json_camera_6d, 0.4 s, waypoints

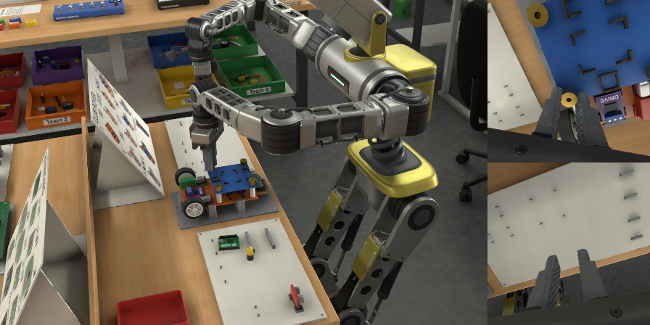R -118 -196 1846, 4 85 53, -14 -52 84, 23. L -87 4 1637, 5 85 53, -31 52 -80, 18. Base. Camera 948, -5 -85 -53
{"right": {"position": [-0.118, -0.196, 1.846], "rotation": [-0.989, 0.111, -0.097, -0.141, -0.517, 0.844], "gripper": 0.023}, "left": {"position": [-0.087, 0.004, 1.637], "rotation": [0.950, 0.124, -0.285, -0.307, 0.516, -0.800], "gripper": 0.018}, "base": [0.000, 0.000, 0.000]}

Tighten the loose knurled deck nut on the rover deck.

{"right": {"position": [-0.118, -0.196, 1.846], "rotation": [-0.989, 0.112, -0.097, -0.141, -0.517, 0.844], "gripper": 0.023}, "left": {"position": [-0.087, 0.004, 1.637], "rotation": [0.949, 0.126, -0.288, -0.311, 0.515, -0.798], "gripper": 0.029}, "base": [0.000, 0.000, -0.001]}
